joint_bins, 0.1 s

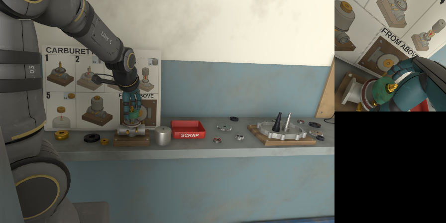R joints 57 -3 33 122 6 23 -7, 448 -146 104, -1 0 -100, 93 -36 -1, 67, tips 13 -1 105, 20 79 105, 5 79 105. Torso joints 486. Base. Camera -227 -163 376, 92 -14 -36, -13 -99 6

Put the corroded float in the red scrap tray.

128 128 129 128 125 128 133 145 128 132 128 129 124 128 128 124 128 128 128 128 128
